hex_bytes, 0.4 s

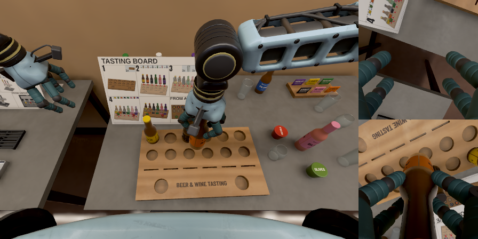R 57 363 210, 1 100 0, -93 1 38, 27, tips 19 -21 131, 19 22 131, -19 20 131, -19 -19 131. L -329 344 300, 18 98 6, 34 0 -94, 61, tips 19 39 131, 19 -39 131, -19 -39 131, -19 39 131. Base. Head 0 57. Camera 1469, 0 84 54, 100 0 0

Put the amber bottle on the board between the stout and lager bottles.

65CB899BB8068035D7E388008008008008008008008008008008008007FC7FE801800800800723800800800800800800800800800800800800800800800800800
